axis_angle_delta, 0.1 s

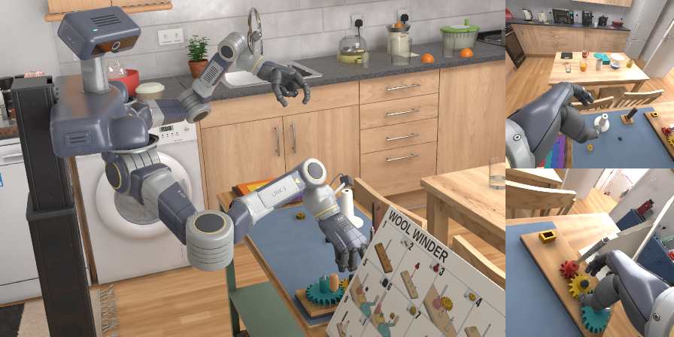R 538 -432 76, 0 0 -100, 42 -91 0, 44, tips 15 16 124, 24 74 126, 7 76 125, -10 41 64, -21 39 59. L 590 38 358, 9 -65 -76, -99 -14 0, 50, tips 15 -15 124, 24 -79 125, 6 -80 125, -10 -40 66, -22 -39 59. Base. Camera 25 -1522 782, 25 90 -35, 95 -29 -7

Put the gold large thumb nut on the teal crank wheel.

right position: 0.0 0.0 0.0; rotation: -0.40 -0.91 0.12 0.1; gripper: 5.3; thumb: 0.0 -0.3 0.0; index: 0.0 0.6 0.0; middle: 0.0 0.5 0.0; ring: 0.0 0.0 0.1; little: 0.0 0.1 0.0
left position: 0.0 0.0 0.0; gripper: 5.0; thumb: 0.0 0.0 0.0; ring: 0.0 0.0 0.0; little: 0.0 0.0 -0.1
base: 0.0 0.0 0.0
